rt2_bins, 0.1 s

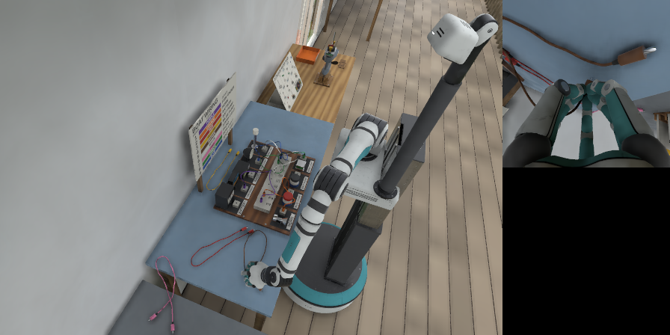R 351 545 849, 58 -16 -80, 49 85 19, 6, tips 0 -11 145, 11 -4 145, 6 8 145, -6 11 146, -12 -6 145. Base. Camera 182 1066 2196, 22 -62 -76, -93 -38 4

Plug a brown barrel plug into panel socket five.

0 127 128 126 126 122 128 255 128 128 128 127 128 128 128 128 128 128 128 128 128 128 128 128 128 128
